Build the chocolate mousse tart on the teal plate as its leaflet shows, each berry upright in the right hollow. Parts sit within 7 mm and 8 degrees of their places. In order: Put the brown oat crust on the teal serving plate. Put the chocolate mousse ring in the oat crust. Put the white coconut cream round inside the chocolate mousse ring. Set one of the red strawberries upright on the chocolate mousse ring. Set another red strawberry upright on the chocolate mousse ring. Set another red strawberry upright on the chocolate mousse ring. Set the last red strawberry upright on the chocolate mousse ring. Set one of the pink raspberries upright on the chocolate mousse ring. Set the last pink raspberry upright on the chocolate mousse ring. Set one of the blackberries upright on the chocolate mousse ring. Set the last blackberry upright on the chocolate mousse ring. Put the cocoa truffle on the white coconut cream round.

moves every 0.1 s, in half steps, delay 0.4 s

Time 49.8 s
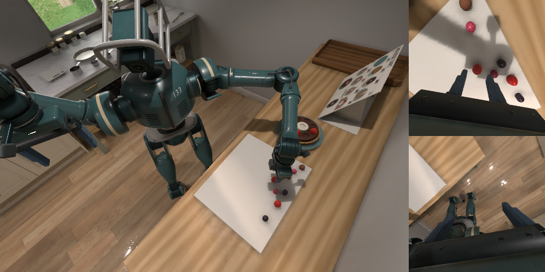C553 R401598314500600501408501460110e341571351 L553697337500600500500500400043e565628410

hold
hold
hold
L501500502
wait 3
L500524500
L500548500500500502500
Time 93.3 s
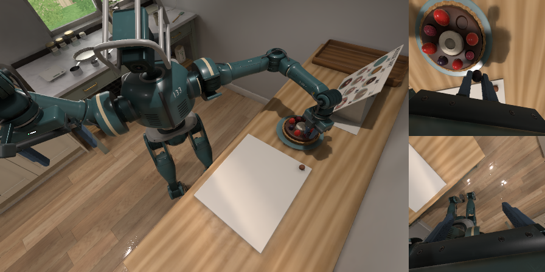C553 R401598314500600501408501460110e341571351 L599686383500600500540500408022e563629449

L521500526
L506500508
hold
hold
hold
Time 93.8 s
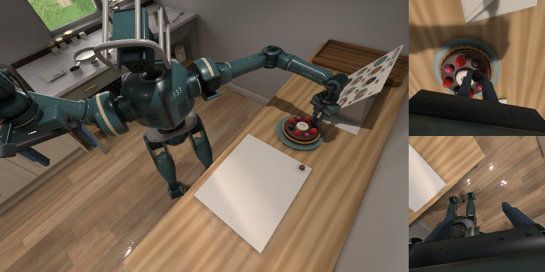C553 R401598314500600501408501460110e341571351 L613687403499600499541500409022e560630456

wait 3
L500522500
L500542500502498500500
L500550500
L500544500
L500530500
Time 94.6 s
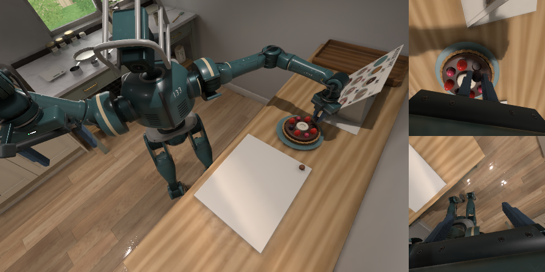C553 R401598314500600501408501460110e341571351 L614688404500600499541500409022e560630456

L500516500500500500506
L500506500
L500502500
hold
hold
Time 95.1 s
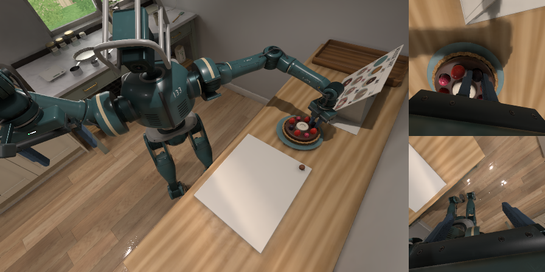C553 R401598314500600501408501460110e341571351 L614698404500600501542501409022e561630455

hold
L500466498
L496434493500500500512
L481428467500502498500
L466444436
L456466411500502500500
L451486404
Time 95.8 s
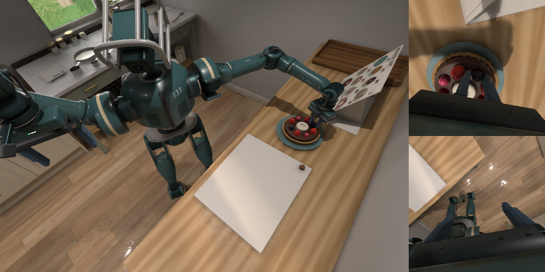C553 R401598314500600501408501460110e341571351 L614696404500600501542501409028e561630455

L449504403500502500500
L449518405
L449528405498504500500
L451534406
Re500500500 L452538408e509500430
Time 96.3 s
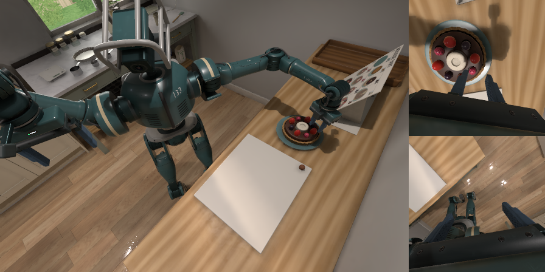C553 R401598314500600501408501460110e341571351 L605684386500600501541500409040e563629448

L455540413500502500500
L463532429
L473528450
L486514472
hold
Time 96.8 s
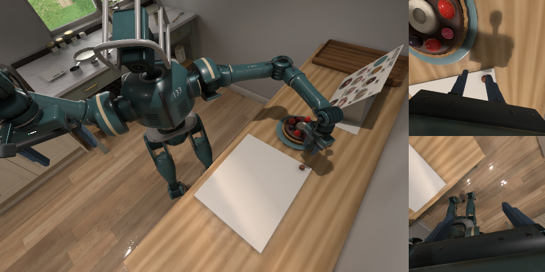C553 R401598314500600501408500460110e341571351 L592691361500600500539500408040e567630431

hold
hold
hold
hold
hold
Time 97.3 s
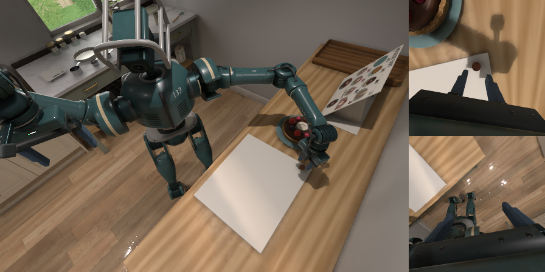C553 R401598314500600501408501460110e341571351 L586697349501600501538500408040e567631421

L503524503
L507548506498500501500
L507552504
L504540501
L500524500
hold
L500500500
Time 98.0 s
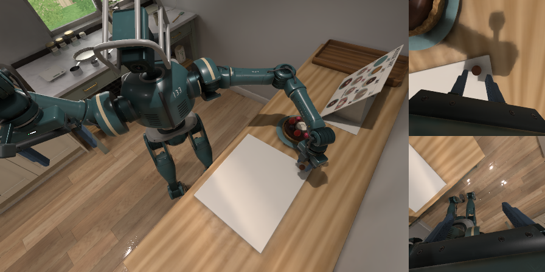C553 R401598314500600501408501460110e341571351 L587703350500600499538500408040e567633421

L500500500500500500483
hold
hold
hold
hold
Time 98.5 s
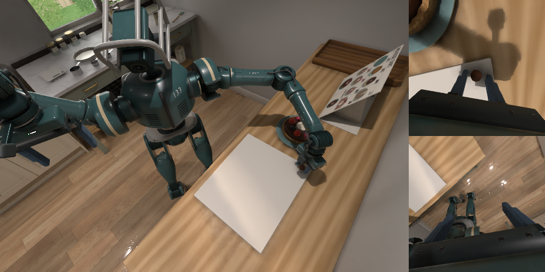C553 R401598314500600501408501460110e341571351 L587707350500600499538499408040e567634421

hold
L500470500
L501440504
L507422524
L511424548
L518440570502498500500
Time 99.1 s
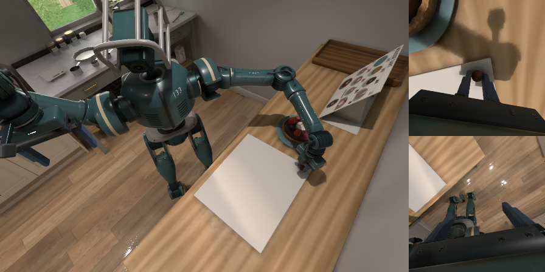C553 R401598314500600501408501460110e341571351 L587707350500600500538500407024e566634421

L523458586
L525472594500498500500
L524482596500498500500
L526492599502496500500
L526498599
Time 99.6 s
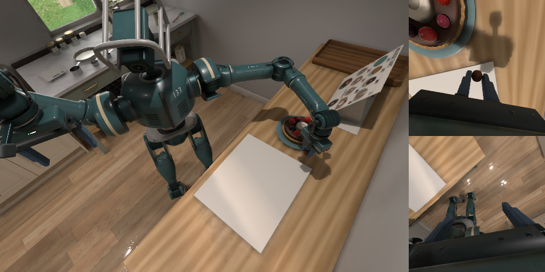C553 R401598314500600501408501460110e341571351 L590689362500600500539500408024e567630431

L524502598
L523506592502498500500
L519506575
L514506555500498500500e482504533
L508504529e489506518
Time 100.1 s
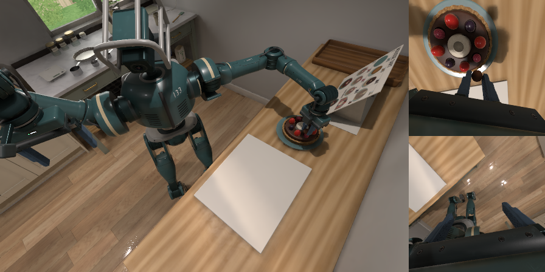C553 R401598314500600501408501460110e341571351 L596686388500600500541500409024e562629452

Re502500500 Le497506503
L500498500
hold
hold
hold
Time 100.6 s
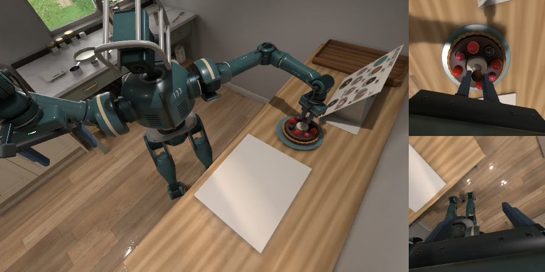C553 R401598314500600501408501460110e341572351 L600687403500600500542500409024e556630464

hold
L502518500
L502534500
L500538500
L500534500
L500522500
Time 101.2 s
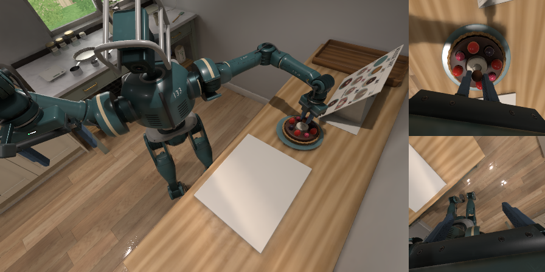C553 R401598314500600501408501460110e341572351 L600687403500600500542500409024e556630464

L500512500500500500506
hold
hold
hold
hold
